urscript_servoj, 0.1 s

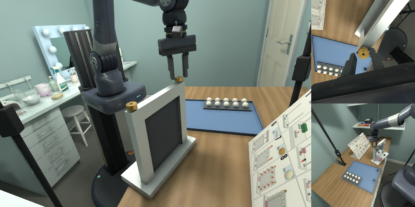R joints -2 29 81 0 70 36, 518 18 301, 0 1 -100, -56 -83 -1, 35. Torso joints 580. Base. Camera 843 -413 454, -66 62 -43, 72 68 -12
servoj([-0.0341, 0.5072, 1.4125, 0.0082, 1.2169, 0.6248])
rq_move(174)
set_torso([0.580])
set_base([0.000, 0.000, 0.0000])

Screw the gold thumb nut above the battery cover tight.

servoj([-0.0321, 0.5100, 1.4068, 0.0089, 1.2244, 0.1339])
set_base([0.000, 0.000, -0.0001])
